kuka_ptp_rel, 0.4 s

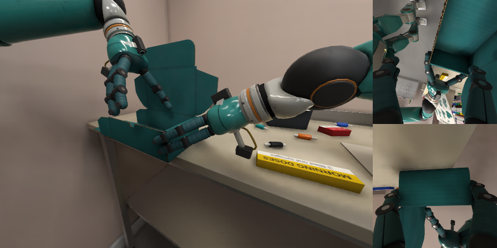R joints 89 43 -81 111 50 -23 -62, 446 142 47, 20 84 -50, -97 22 -1, 126, tips 0 -78 144, 12 72 147, -12 76 146. L joints 62 76 -28 112 -66 88 53, 407 207 116, -15 -48 -86, 99 -1 -16, 126, tips 0 78 144, 12 -77 145, -12 -80 144. Torso joints 440. Base. Head 22 19. Camera 191 35 162, 88 35 -32, 37 -93 0

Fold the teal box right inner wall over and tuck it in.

R: GRIP(118.5)
R: SET_thumb({thumb_x 0.0, thumb_y 4.6, thumb_z 0.8})
R: SET_index({index_x 0.0, index_y -4.2, index_z 0.5})
R: SET_middle({middle_x 0.0, middle_y -1.9, middle_z 0.8})
L: PTP_REL {A1 2.67, A2 0.95, A3 -1.66, A4 2.06, A5 -1.89, A6 -1.39, A7 13.86}
L: GRIP(124.4)
L: SET_thumb({thumb_x 0.0, thumb_y -4.4, thumb_z 0.8})
L: SET_index({index_x 0.0, index_y 6.2, index_z -0.1})
L: SET_middle({middle_x 0.0, middle_y 8.3, middle_z 0.9})
